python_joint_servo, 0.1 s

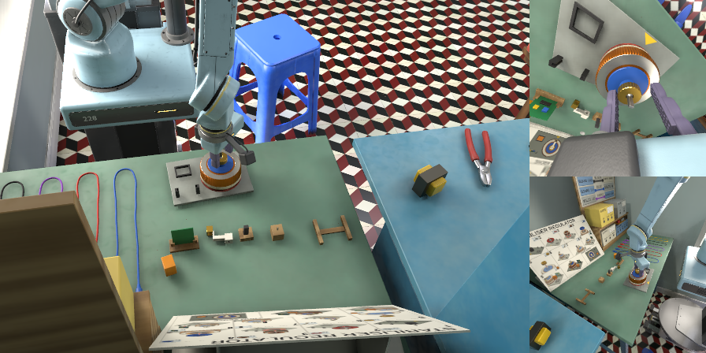R joints -62 41 -35 127 47 32 107, 387 228 78, 0 0 -100, -74 67 0, 42. Torso joints 530. Base. Camera 1067 154 875, -61 16 -78, 20 98 5
arm.servo_j([-1.088, 0.718, -0.612, 2.225, 0.812, 0.559, 1.871])
arm.gripper.move(0.042)
torso.move(0.530)
base.move(0.000, 0.000, 0.000)

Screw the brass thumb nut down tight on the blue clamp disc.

arm.servo_j([-1.081, 0.719, -0.611, 2.223, 0.809, 0.560, 1.865])
